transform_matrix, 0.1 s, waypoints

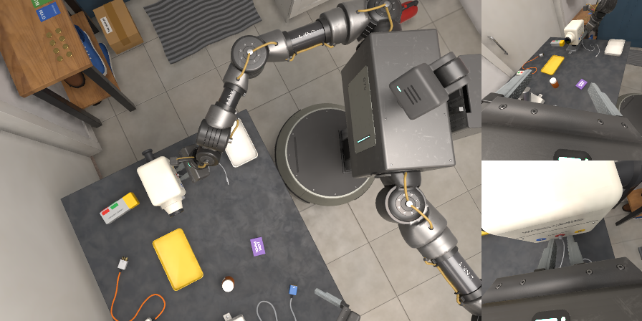R 677 115 97, 54 22 -81, 38 -93 0, 22. L 326 529 306, 77 -46 -43, -63 -65 -43, 110. Base. Camera 490 230 1322, -1 -12 -99, -100 7 0
right matrix: 0.750 0.378 0.543 0.677 0.306 -0.926 0.221 0.115 0.586 0.001 -0.810 0.097; gripper: 0.022
left matrix: 0.080 -0.628 0.774 0.326 -0.603 -0.649 -0.464 0.529 0.793 -0.430 -0.431 0.306; gripper: 0.110
base: 0.000 0.000 0.000

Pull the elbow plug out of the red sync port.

right matrix: 0.749 0.378 0.545 0.680 0.306 -0.926 0.222 0.116 0.588 0.001 -0.809 0.096; gripper: 0.019
base: 0.000 0.000 0.001
